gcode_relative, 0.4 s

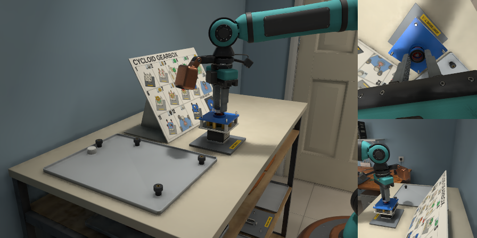R 503 303 127, 0 0 -100, -91 41 0, 31. Base. Camera -6 1088 399, 62 -72 -32, -76 -65 0

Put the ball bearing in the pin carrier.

G91 G1 X-0.3 Y1.2 Z-6.8 A2.0 B-0.8 C0.0 S0.2
